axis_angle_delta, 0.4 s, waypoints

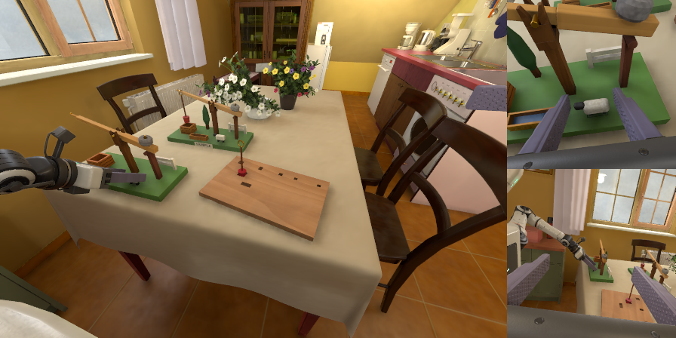R 375 -113 356, -1 100 -7, 100 1 -1, 128. L 421 558 53, 77 9 -63, 12 -99 0, 67. Base. Camera 150 35 418, 73 32 -60, 40 -92 0

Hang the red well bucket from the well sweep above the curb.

right position: 0.0 0.0 0.0
left position: -0.5 -1.7 7.3; rotation: 0.10 0.14 -0.98 7.2
base: 0.0 0.0 0.0
